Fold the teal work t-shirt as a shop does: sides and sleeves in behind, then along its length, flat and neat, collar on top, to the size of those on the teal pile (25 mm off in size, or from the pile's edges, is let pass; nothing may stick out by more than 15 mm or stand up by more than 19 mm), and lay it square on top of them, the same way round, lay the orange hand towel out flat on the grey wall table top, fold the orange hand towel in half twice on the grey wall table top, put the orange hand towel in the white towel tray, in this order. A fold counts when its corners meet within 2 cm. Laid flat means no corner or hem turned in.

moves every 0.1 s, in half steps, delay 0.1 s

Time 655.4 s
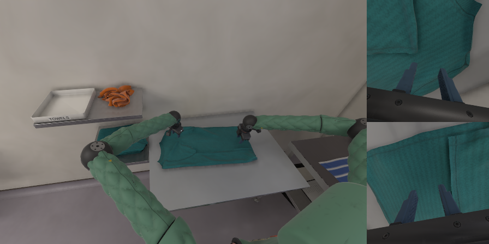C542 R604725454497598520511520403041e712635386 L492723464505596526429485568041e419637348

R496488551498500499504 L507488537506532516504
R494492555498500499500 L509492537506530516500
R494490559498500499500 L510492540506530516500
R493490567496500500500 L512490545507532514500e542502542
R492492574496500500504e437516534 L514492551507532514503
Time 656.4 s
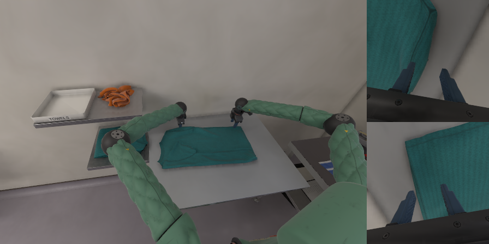C542 R600722490498599513512514402049e690639397 L498720489497593536481464592048e435637364

R497494530 L506494520502510505503
R498494514500500500500 Le526508521
L502496501502502501500
R501498498
L501496498
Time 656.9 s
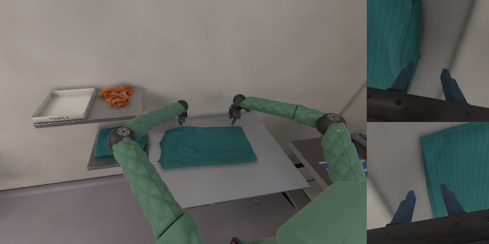C542 R599722496498599513512513402049e687640399 L499720493497593537489463592051e437636365

hold
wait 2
R501500498 L499498497497500501500
R503502499498500499500 L496502494492498503497
R502506501494500499500 L493506492485498504500
R501508503491500500500 L489508490480498504500
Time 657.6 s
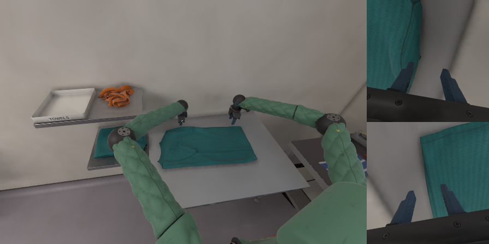C542 R599723497498599512512512401049e686641399 L498721492495594534489466593051e439637367

R499512502491500500500 L487512490477498507500
R499514502490500498500 L486516487472498509500
R500516500490500498500 L486518487469498510500
R500516500489500499500 L488516488470498508500
R501518498489500499500 L493516488470498508497e567526545
